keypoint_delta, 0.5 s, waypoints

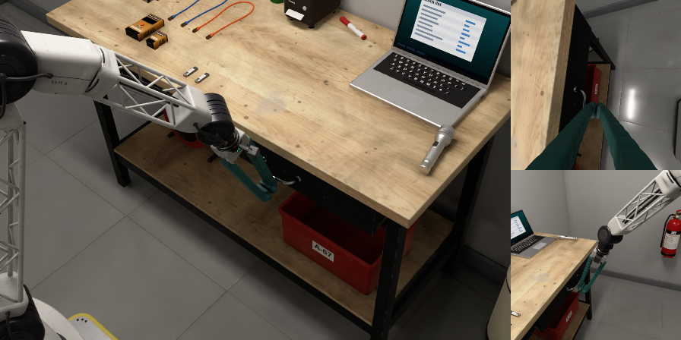R -43 1358 1245, 27 92 30, -61 40 -68, 0. Camera 1383, -4 72 70, 100 5 0

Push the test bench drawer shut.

R529499533502499503497502496
